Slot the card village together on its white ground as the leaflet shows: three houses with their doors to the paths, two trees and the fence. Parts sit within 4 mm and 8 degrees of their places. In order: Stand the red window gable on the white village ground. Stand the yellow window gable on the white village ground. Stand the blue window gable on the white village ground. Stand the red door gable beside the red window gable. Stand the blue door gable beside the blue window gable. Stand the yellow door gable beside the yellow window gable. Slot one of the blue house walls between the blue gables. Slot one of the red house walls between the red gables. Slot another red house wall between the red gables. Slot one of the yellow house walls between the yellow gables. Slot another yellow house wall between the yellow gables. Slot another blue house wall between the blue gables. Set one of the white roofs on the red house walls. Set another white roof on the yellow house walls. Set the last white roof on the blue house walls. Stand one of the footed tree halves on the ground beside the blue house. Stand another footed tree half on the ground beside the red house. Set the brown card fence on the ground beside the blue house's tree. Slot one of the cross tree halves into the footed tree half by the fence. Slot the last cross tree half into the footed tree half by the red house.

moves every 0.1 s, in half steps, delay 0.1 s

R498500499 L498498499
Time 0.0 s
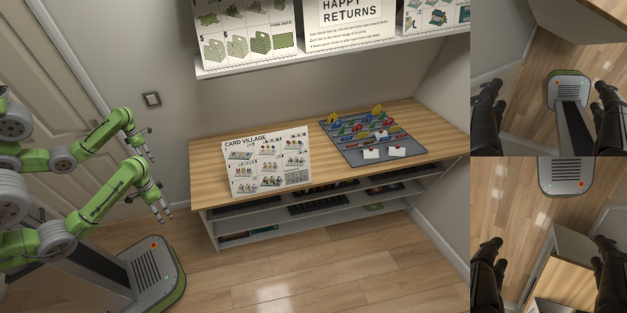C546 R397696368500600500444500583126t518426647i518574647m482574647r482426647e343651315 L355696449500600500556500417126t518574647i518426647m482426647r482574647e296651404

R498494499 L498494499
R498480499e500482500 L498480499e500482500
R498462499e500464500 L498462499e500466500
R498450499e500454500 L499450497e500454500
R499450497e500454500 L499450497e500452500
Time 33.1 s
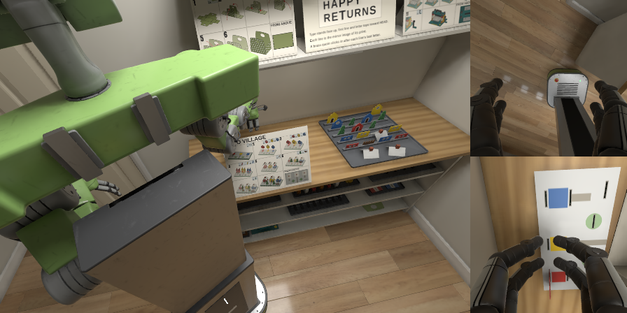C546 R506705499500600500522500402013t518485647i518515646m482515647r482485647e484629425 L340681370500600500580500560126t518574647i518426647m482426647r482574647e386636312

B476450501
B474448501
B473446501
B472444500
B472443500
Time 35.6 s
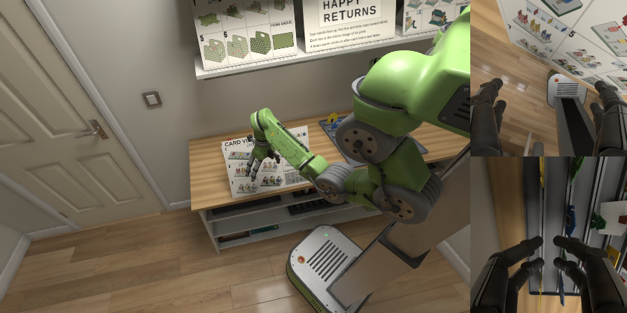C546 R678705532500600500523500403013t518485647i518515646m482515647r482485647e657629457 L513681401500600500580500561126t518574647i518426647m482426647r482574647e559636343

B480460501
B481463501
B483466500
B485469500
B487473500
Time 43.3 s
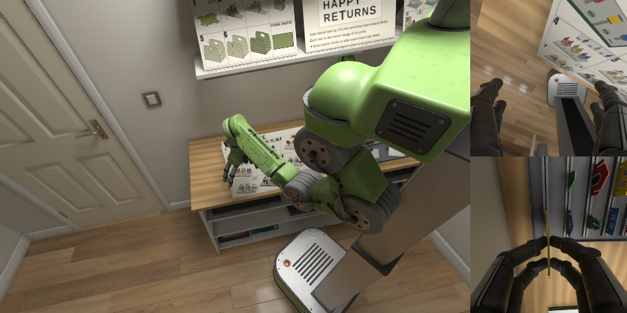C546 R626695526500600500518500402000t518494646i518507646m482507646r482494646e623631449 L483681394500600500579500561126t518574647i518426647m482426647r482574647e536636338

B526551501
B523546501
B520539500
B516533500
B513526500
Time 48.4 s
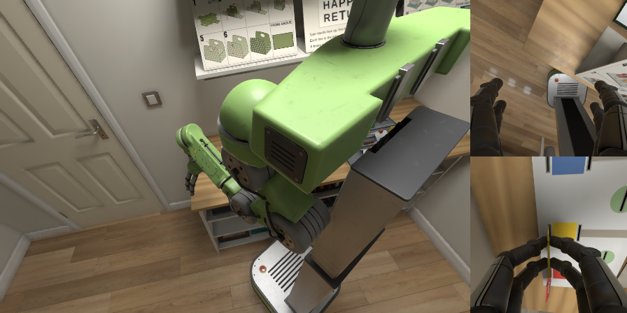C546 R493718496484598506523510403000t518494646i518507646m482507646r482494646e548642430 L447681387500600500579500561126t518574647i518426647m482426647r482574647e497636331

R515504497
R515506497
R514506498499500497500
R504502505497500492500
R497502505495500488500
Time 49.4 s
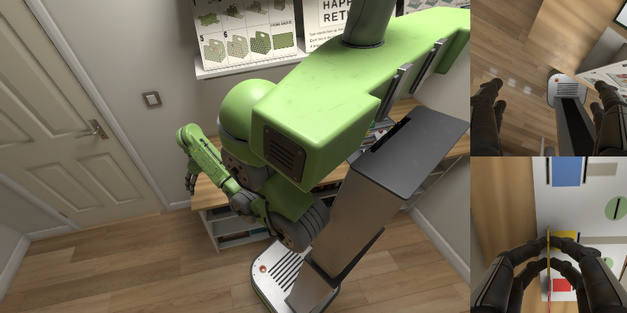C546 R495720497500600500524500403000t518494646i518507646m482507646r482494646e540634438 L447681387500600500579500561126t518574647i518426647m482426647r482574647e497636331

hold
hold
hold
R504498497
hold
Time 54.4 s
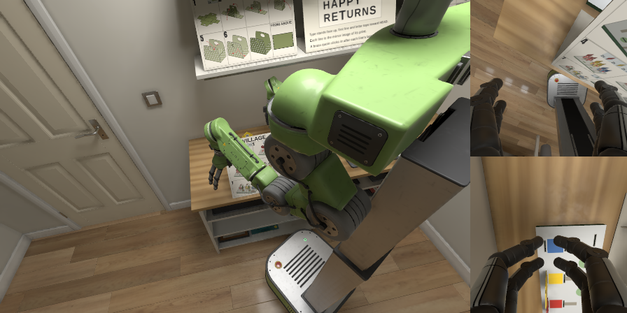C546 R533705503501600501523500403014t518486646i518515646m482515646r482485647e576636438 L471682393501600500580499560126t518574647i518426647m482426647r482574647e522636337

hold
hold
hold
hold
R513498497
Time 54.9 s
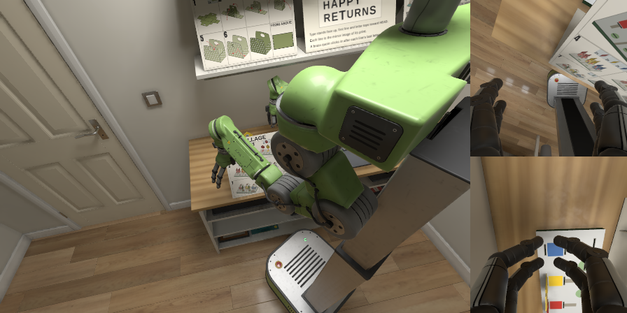C546 R536705504500600501523500403014t518486646i518515646m482515646r482485647e576636438 L474681394500600500580500560126t518574647i518426647m482426647r482574647e523636337

R536498500
R560500501
R576500505
R593500507500502500500
R602502507
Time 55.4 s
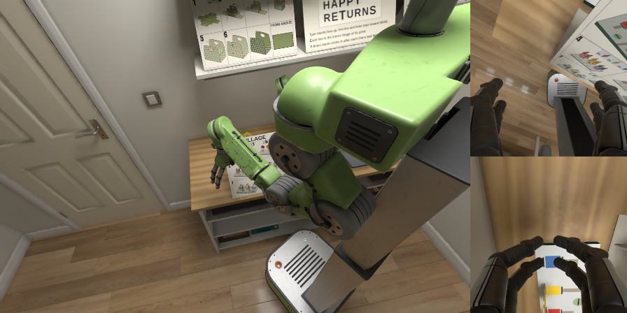C546 R549705505500600501523501403014t518486646i518515646m482515646r482485647e582638435 L473681393500600500580500560126t518574647i518426647m482426647r482574647e523636336

R606502507498502499500
R606500509498502499500
R608502508
R609502506501502498500
R609500506
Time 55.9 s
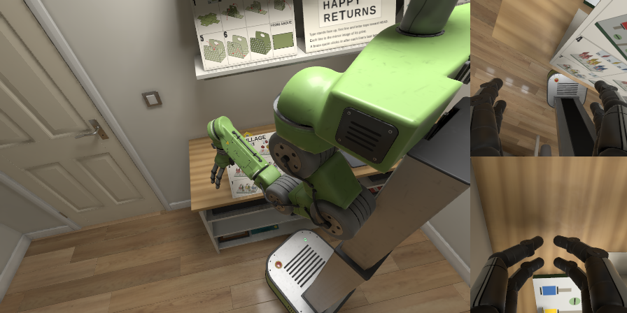C546 R578706507500600500521500402014t518486646i518515646m482515646r482485647e595641432 L473681394500600500580500560126t518574647i518426647m482426647r482574647e522636337

R609500506500502500500
R608500508500504500500
R608502508
R608502508499502497500
R606500509
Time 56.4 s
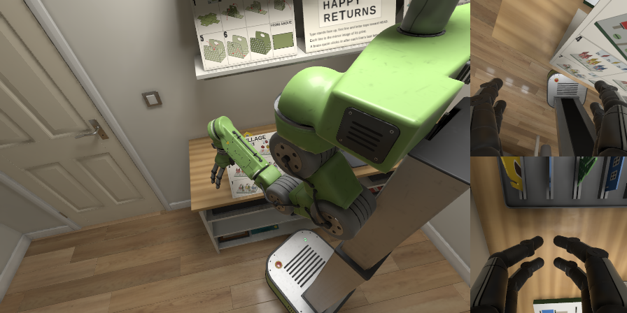C546 R608706509499600500519500402014t518486646i518515646m482515646r482485647e605641432 L473681394500600500580500560126t518574647i518426647m482426647r482574647e522636337

R599500508501502498500
R589500505
R575498502
R558498500
R542498501
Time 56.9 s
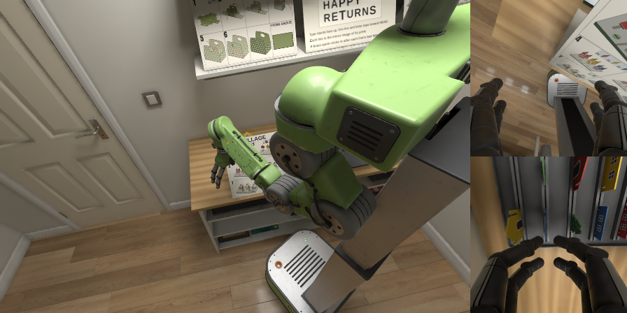C546 R632707512500600500517500402014t518486646i518515646m482515646r482485647e615639436 L474681394500600500580500560126t518574647i518426647m482426647r482574647e522636337

R529498501
R513498500
R504498497
hold
hold
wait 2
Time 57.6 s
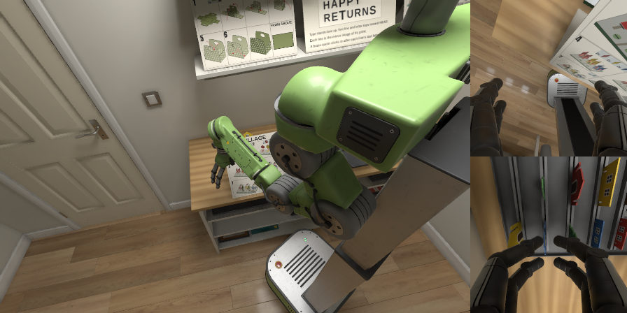C546 R637707512500600500517500402014t518486646i518515646m482515646r482485647e617638437 L473681394500600500580500560126t518574647i518426647m482426647r482574647e522636337

R497510505500502500500
R495524511
R496538507
R497548501
R499548497
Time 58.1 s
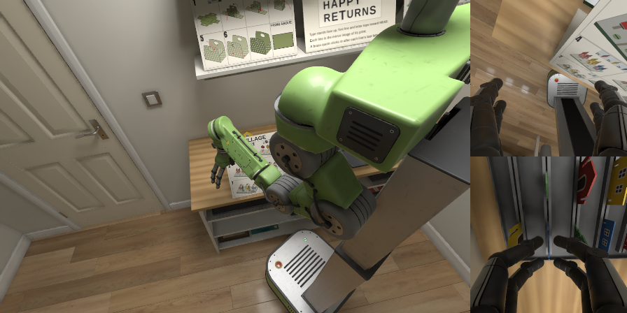C546 R637713514500600499517499401014t518486646i518515646m482515646r482485647e617639440 L473681394500600500580500560126t518574647i518426647m482426647r482574647e522636337

R499540497t500502500i500498500m500498500r500503499
R500530496t500504500i500496500m500496500r500506499
R499520497t500504500i500496500r500505500
Rt500504500i500496500m500496500r500504500
R499500497t500504500i500496500m500496500r500504500
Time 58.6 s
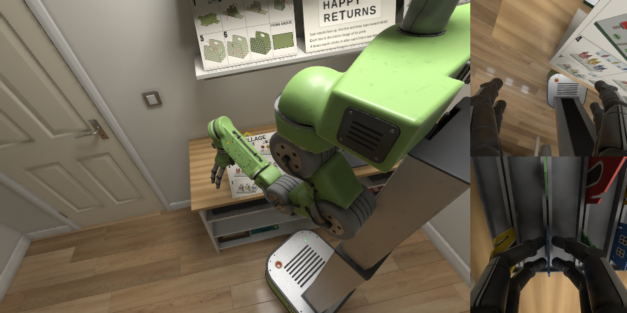C546 R636723514500600500517500401006t518489646i518512646m482512646r482490646e618642441 L474681394500600500580500560126t518574647i518426647m482426647r482574647e522636337

Rt500504500i500496500m500496500r500505500
Rt500504500i500495500m500496500
Rt501500500i500499500m500499500r500501500
Rt500505497i500492496m500492496r500508496
Rt500510495i500485492m500485492r500515492
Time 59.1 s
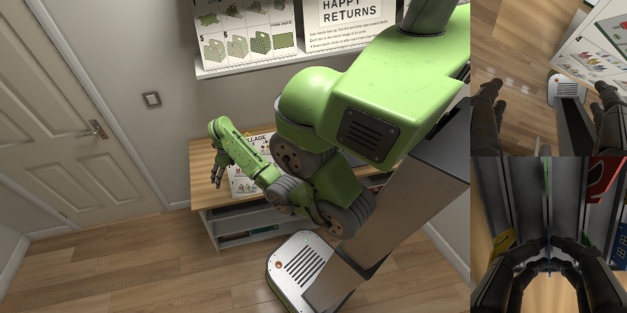C546 R636723514500600500517500401000t519492647i518509647m482509647r482493647e618642441 L473681394500600500580500560126t518574647i518426647m482426647r482574647e522636337

Rt500513493i500481490m500481490r500519489
Ri500482491r500518490
Rt500512494
Rr500517491
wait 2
R501482498
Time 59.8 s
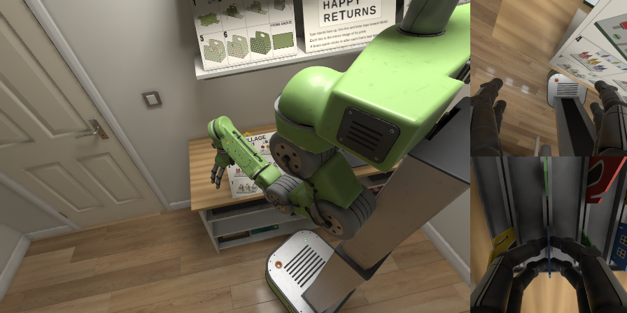C546 R636723514500600500517500401000t519494646i518507646m482507646r482494646e618642441 L473681394500600500580500560126t518574647i518426647m482426647r482574647e522636337

R496466498
R481458497
R459458497
R431470499499498502500e472492493
R408486500501498503500
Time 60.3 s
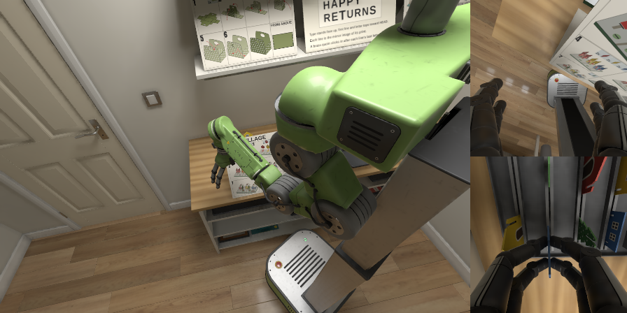C546 R630714514500600501517501401000t519494646i518507646m482507646r482494646e615641439 L474681394500600500580500560126t518574647i518426647m482426647r482574647e522636337

R397494504502498505500
R395496503502498505500
R397496504502498505500
R396496501502498505500
R396496501502498505500
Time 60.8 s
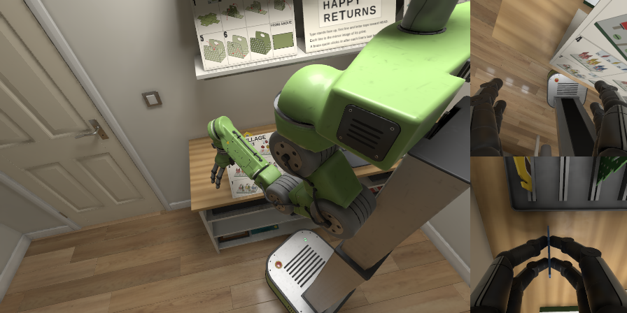C546 R602713515497600502519502402000t519494646i518507646m482507646r482494646e606642438 L473681394500600500580500560126t518574647i518426647m482426647r482574647e522636337

R396496501502498505500
R396496501502498505500
R395496499502498505500
R395496494502498505500
R396496492502498505500
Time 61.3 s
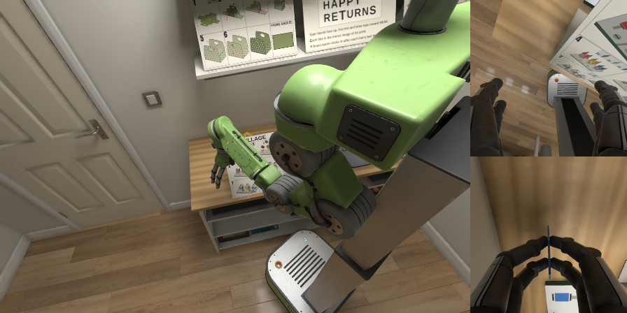C546 R574712516493600503520504402000t519494646i518507646m482507646r482494646e596641439 L473681394500600500580500560126t518574647i518426647m482426647r482574647e522636336

R398496489504498506500
R398496484504498506500
R398496480502498505500
R399496478502496505500
R401498474502496505500
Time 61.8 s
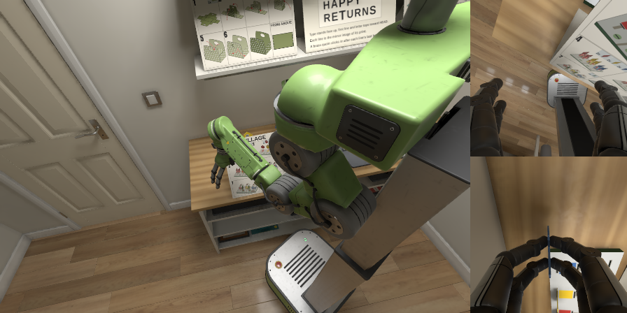C546 R545712513489599504522507403000t519494646i518507646m482507646r482494646e585640440 L473681394500600500580500560126t518574647i518426647m482426647r482574647e523636336

R405498470502498505500
R415496468502500505500
R429496468
R446504473501500503500
R461514480
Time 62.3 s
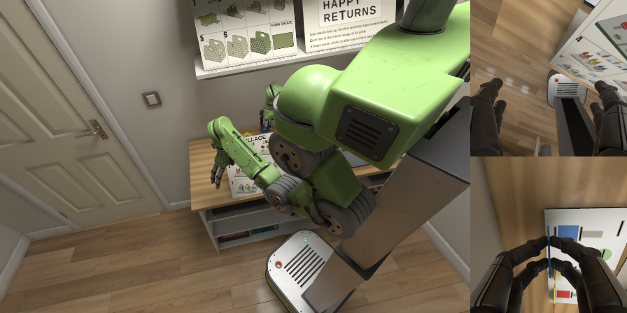C546 R522712505486599505523508403000t519494646i518507646m482507646r482494646e575639439 L473681394500600500580500560126t518574647i518426647m482426647r482574647e523636336

R479518487
R494518495
R501510498
hold
hold
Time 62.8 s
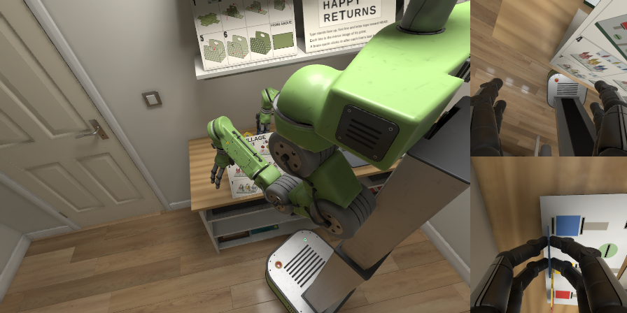C546 R518716503485599505523509403000t519494646i518507646m482507646r482494646e572639438 L473681394500600500580500560126t518574647i518426647m482426647r482574647e523636336

hold
R507508495
R511516492498500499500
R510516494
R507508499
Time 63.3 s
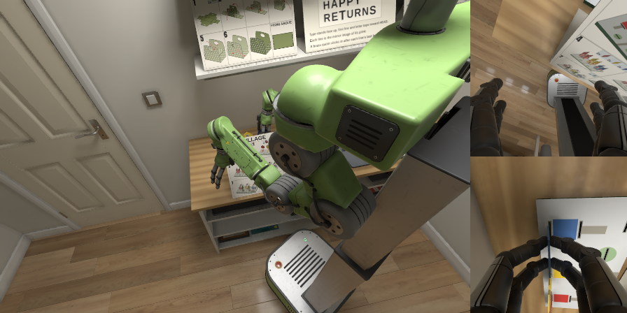C546 R519718503486599504523508403000t519494646i518507646m482507646r482494646e572640438 L473681393500600500580500560126t518574647i518426647m482426647r482574647e523636336

R510506498
R513504497
R513504496
R513504496498500499500
R514504498
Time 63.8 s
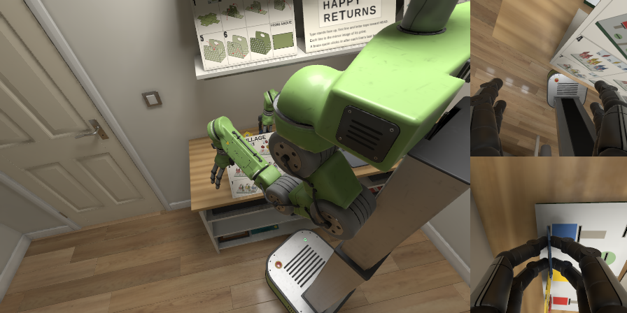C546 R521719502485599505523508403000t518494646i518507646m482507646r482494645e573640438 L473681393500600500580500560126t518574647i518426647m482426647r482574647e523636336

R516502499
R514502498
R513504497
R505500503498502495500
R500502504495502488500
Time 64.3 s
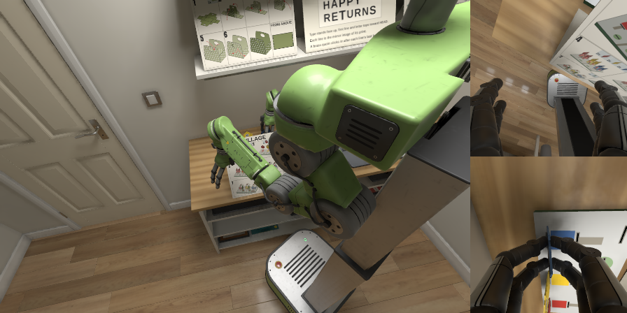C546 R525720503486599504523507403000t518494646i518507646m482507646r482494645e575641437 L473681394500600500580500560126t518574647i518426647m482426647r482574647e523636336

R493502505494500481500
R489504504493500478500
R493500501495500484500
hold
hold
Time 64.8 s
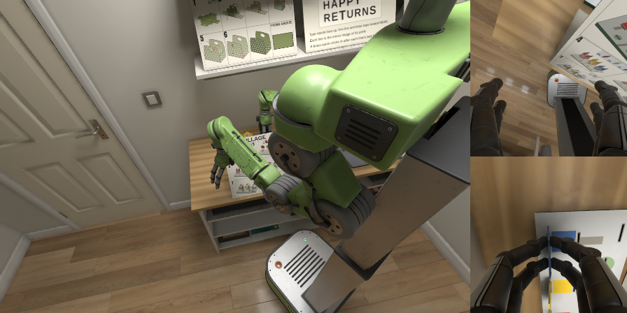C546 R523721504500600498523498403000t518494646i518507646m482507646r482494645e565631446 L473681394500600500580500560126t518574647i518426647m482426647r482574647e523636336

R504496497
Ri501482490m501482491r501516492
hold
hold
R501502498
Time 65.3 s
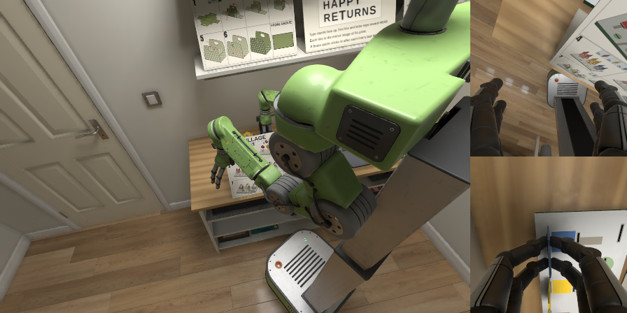C546 R523721504500600498523498403000t518494646i518507646m482507646r482494646e565630447 L473681393500600500580500560126t518574647i518426647m482426647r482574647e523636336

R501504498501500498500
R502504496
R502504496
hold
hold
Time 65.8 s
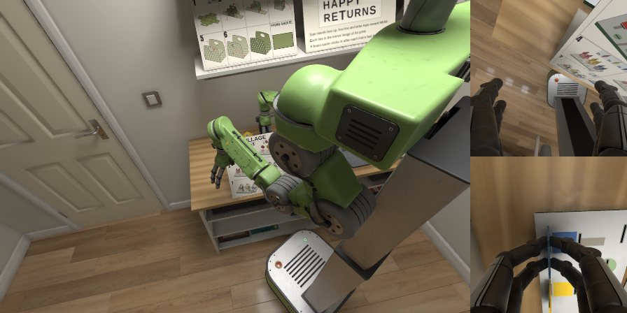C546 R523722504501600498523498403000t518494646i518507645m482507646r482494646e564629447 L473681393500600500580500560126t518574647i518426647m482426647r482574647e523636336

hold
R501498498t500509496i501487494m501487494r501513494
Rt500503499i500495498m500495498r500504498
Rt500499500i500501500m500501500r500499500
Rt500499500i500501500m500501500r500499500
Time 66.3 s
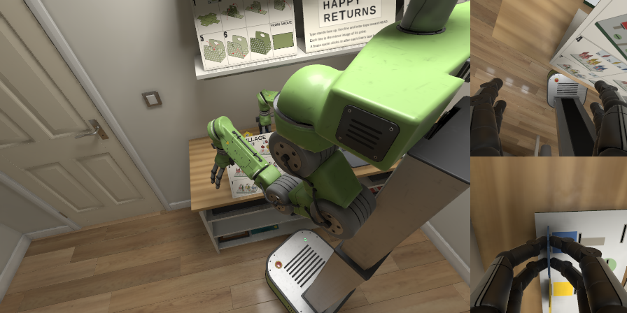C546 R523722504501600498523498403000t518493646i518508646m482508646r482493646e564629448 L473681394500600500580500560126t518574647i518426647m482426647r482574647e523636336

Rt500498500i500501500m500502500r500499500
Rt500498500i500502500m500502500r500498500
Rt500495500i500505500m500505500r500494500
Rt500495500i500505500r500494500
Rt500496500
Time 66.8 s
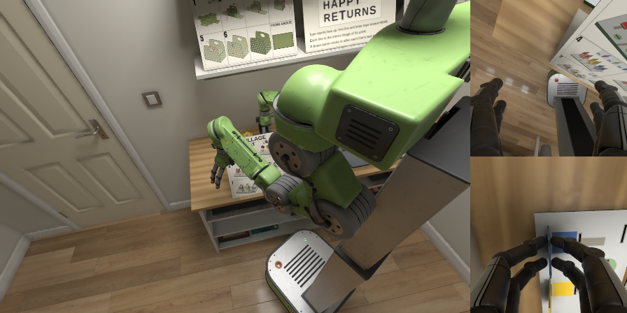C546 R522723504501600498523498403007t518488646i518512646m482512646r482489646e564629447 L473681394500600500580500560126t518574647i518426647m482426647r482574647e523636336

hold
R504496497
Rm500501501r500499501
R504496497i500501501
Rt500499500
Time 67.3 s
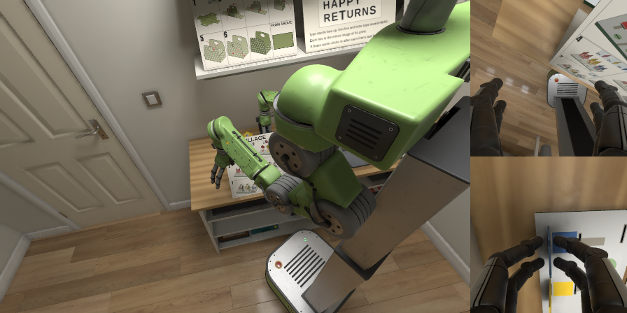C546 R523722504501600499523498403013t518486646i518514646m482515647r482485647e564629447 L473681393500600500580500560126t518574647i518426647m482426647r482574647e523636336

hold
hold
R502482496
R502464496
R502444496
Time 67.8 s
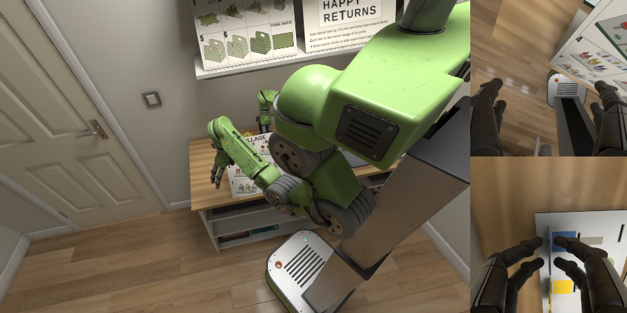C546 R523720504501600499523498403015t518485646i518515647m482515647r482485647e565630447 L473681394500600500580500560126t518574647i518426647m482426647r482574647e523636336

R509434496
R538442501
R571460507
R594480509500502500500
R606494509
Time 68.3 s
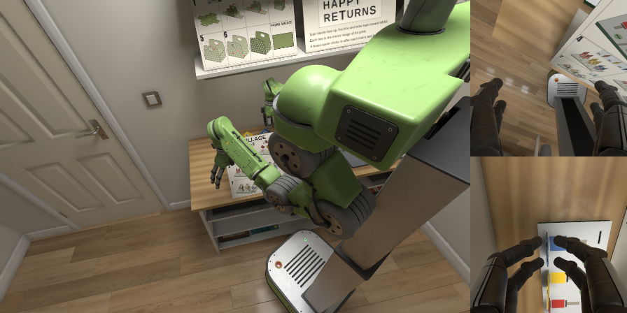C546 R533706505500600499523499403014t518485646i518515647m482515647r482485647e572633441 L473681393500600500580500560126t518574647i518426647m482426647r482574647e523636336

R611500507
R609502506
R609502506498502499500
R607502505
R606502502501502498500
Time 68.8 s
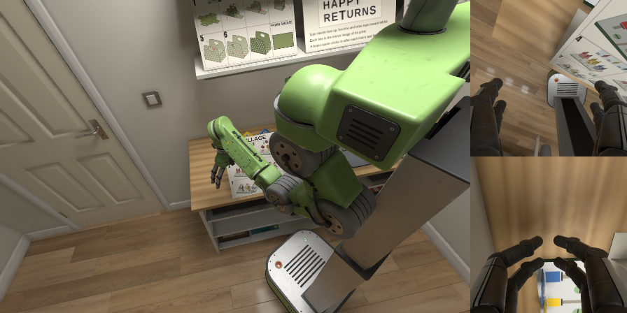C546 R562707507500600499521499402014t518485646i518515647m482515647r482485647e588639436 L473681394500600500580500560126t518574647i518426647m482426647r482574647e523636336

R607502501
R607500501
R607500501
R608500499500502500500
R607502496
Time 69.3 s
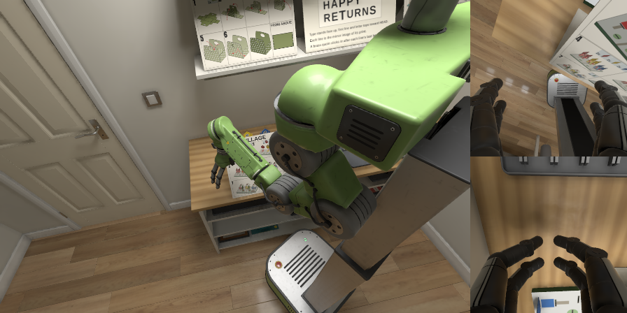C546 R591707508500600500521500402014t518485646i518515647m482515647r482485647e599641432 L473681394500600500580500560126t518574647i518426647m482426647r482574647e522636336

R606500495501502498500
R606500493
R606500493
R605500492499502497500
R606500491
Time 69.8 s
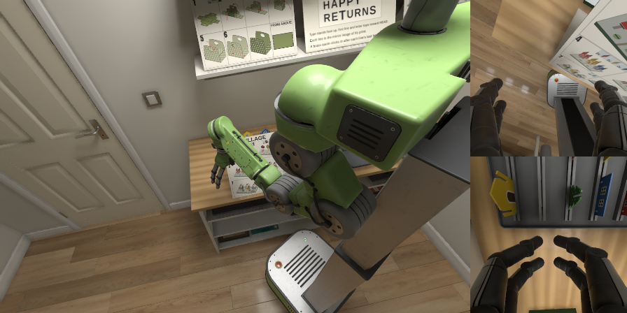C546 R620708507500600500519500402014t518485646i518515647m482515647r482485647e609642430 L473681394500600500580500560126t518574647i518426647m482426647r482574647e522636337

R606500489501502498500
R605500488
R603500487500502500500
R596498488
R585500487
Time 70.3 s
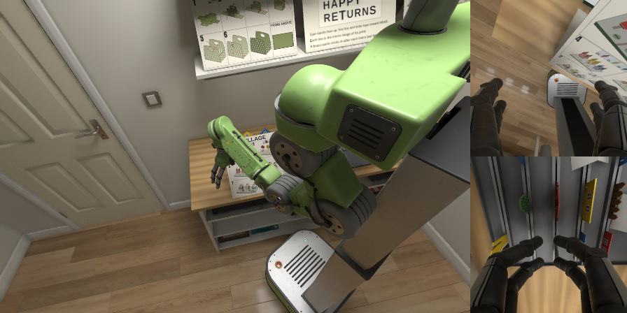C546 R649708504499600500517500401014t518485646i518515647m482515647r482485647e620640432 L473681394500600500580500560126t518574647i518426647m482426647r482574647e522636337

R570498486
R556498488
R540498491
R528498494
R513498496
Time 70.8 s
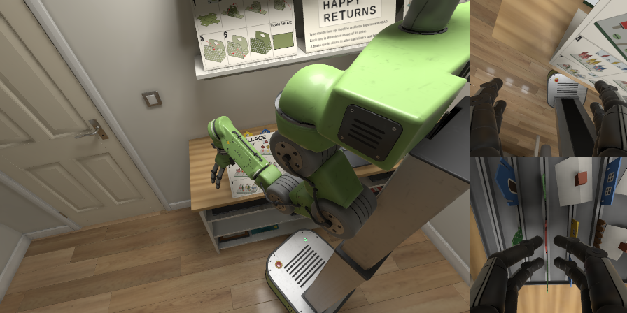C546 R665709502500600500517500402014t518485646i518515647m482515647r482485647e628638434 L474681394500600500580500560126t518574647i518426647m482426647r482574647e522636337

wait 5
R499498497
hold
R498498499
hold
R499498497
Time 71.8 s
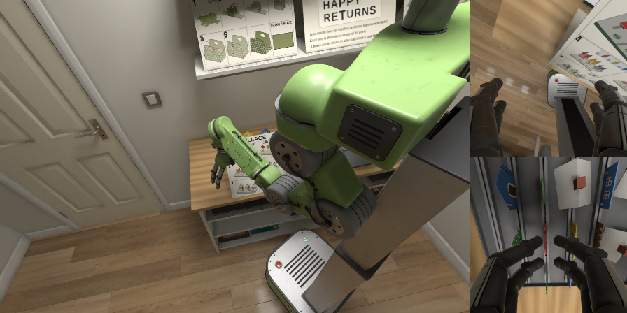C546 R666709502500600500517500402014t518485646i518515647m482515647r482485647e629637435 L474681394500600500580500560126t518574647i518426647m482426647r482574647e522636337

R497500496
R493508501
R488518505
R490532506
R495544502
R498544499503500499500
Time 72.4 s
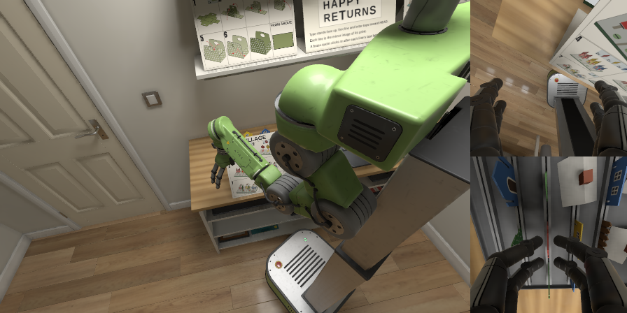C546 R664713503500600499517499401014t518485646i518515647m482515647r482485647e628638436 L473681394500600500580500560126t518574647i518426647m482426647r482574647e522636337

R499536497t500502501i500496500m500496500r500504500
R499526497t500504501i500494500m500494500r500506500
R500516496t500505500i500494499r500506499
R500508496t500506500i500494500m500494500r500506500
Rt500506500i500494500m500494500r500506500
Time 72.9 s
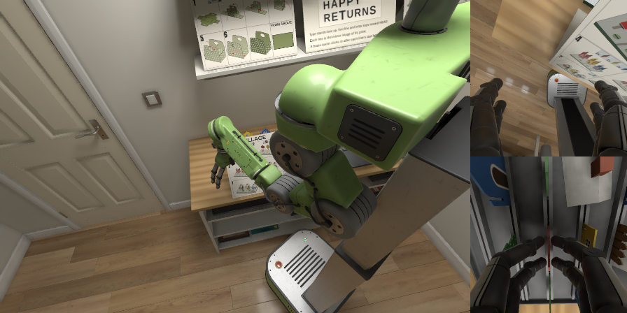C546 R664722503500600500517500401006t518489647i518510647m482510647r482490647e629641437 L474681394500600500580500560126t518574647i518426647m482426647r482574647e522636337

Rt500505500i500495500
Rt500503498i500495497m500494497r500505497
Rt500508495i500487493m500486492r500513493
Rt500513493i500481489m500480489r500519489
Rt500513493r500520489
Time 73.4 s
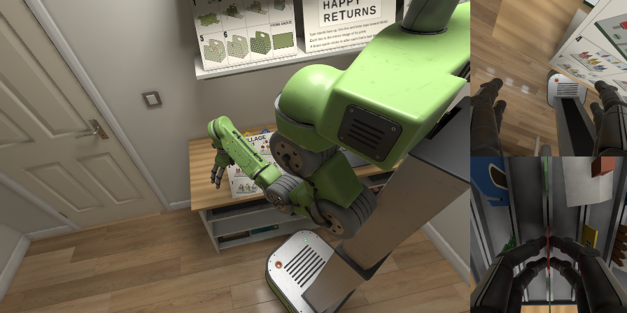C546 R664723503500600500517500401000t518492647i518507647m482507647r482493647e629641437 L473681394500600500580500560126t518574647i518426647m482426647r482574647e522636337

hold
R499494497m500481490r500519490
R499482497
R498470499
R496454498
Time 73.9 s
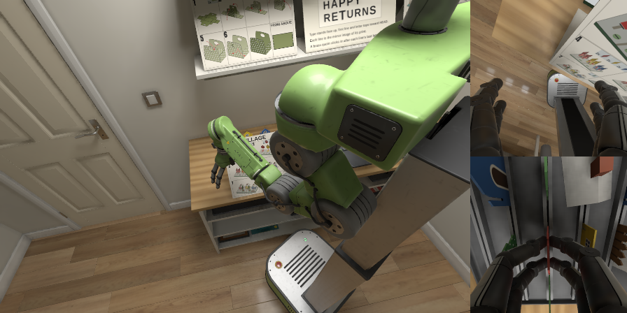C546 R664722503500600500517500401000t518493646i518506646m482506646r482494646e628641436 L474681394500600500580500560126t518574647i518426647m482426647r482574647e522636337

R491440495
R475436492
R462440492
R457452492
R460466491
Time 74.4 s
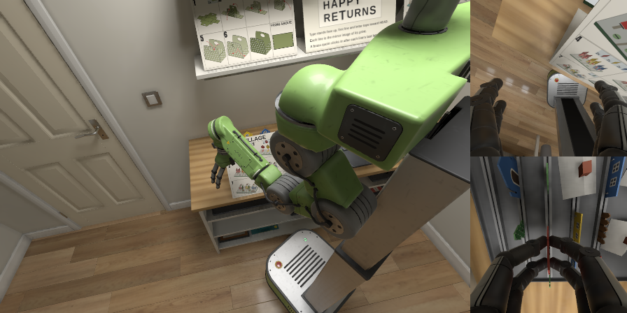C546 R659707503501600501517501401000t518493646i518506646m482506646r482494646e625639432 L474681394500600500580500560126t518574647i518426647m482426647r482574647e522636337

R468482493
R478494495
R488498496
hold
R499498497499500502500
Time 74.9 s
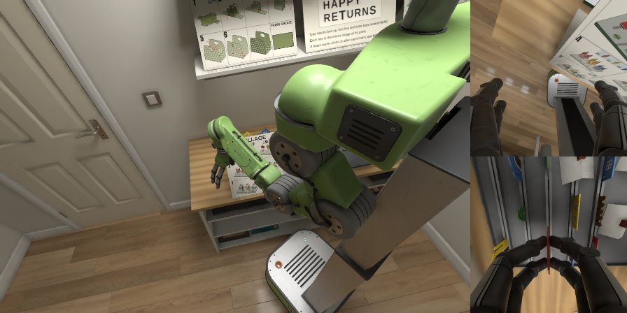C546 R651703502501600501517500401000t518493646i518506646m482506646r482494646e621639430 L473681394500600500580500560126t518574647i518426647m482426647r482574647e522636337

hold
hold
hold
B504508500
B511521500
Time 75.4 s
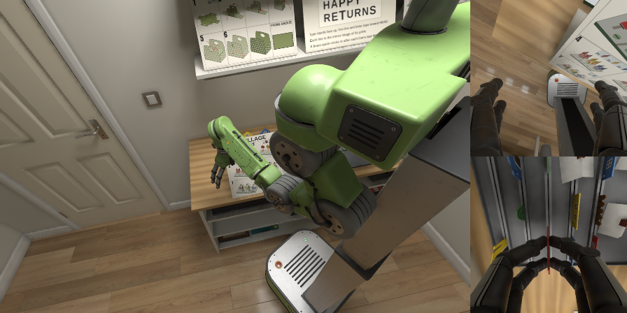C546 R651703502500600500517500401000t518493646i518506646m482506646r482494646e621639430 L473681394500600500580500560126t518574647i518426647m482426647r482574647e522636337

B518534500
B522543501
B523545501
B520540501
B515530500
